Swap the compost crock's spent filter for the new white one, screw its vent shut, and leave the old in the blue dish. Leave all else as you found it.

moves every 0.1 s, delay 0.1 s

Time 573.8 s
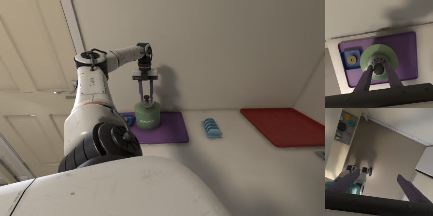C530 R594532169500600500528500404128e539487123 L477587421500600500600500502042e446526354 E573530

L500499500500454500500
L500499500500446500500e501498500
L500499500500445500500
L500498500500445500500
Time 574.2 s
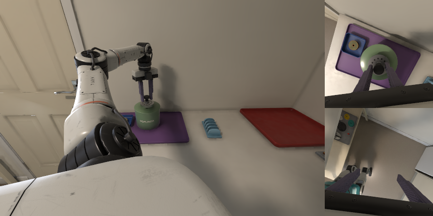C530 R594532169500600500528500404128e539487123 L477587421500600500571500570042e446524353 E573530

L500498500500446500500
L500499500500446500500e499499498
L500500500501445500500
L500501500501445500500
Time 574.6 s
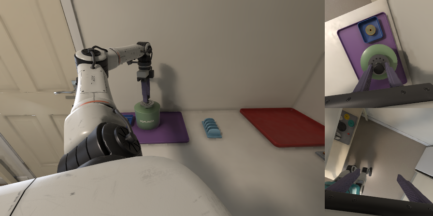C530 R594532169500600500528500404128e539487123 L477586421500600500507500600042e446524353 E573530

L500500500500446500500
L500500500500446499500
L500500500500445500500
L500500500500445500500
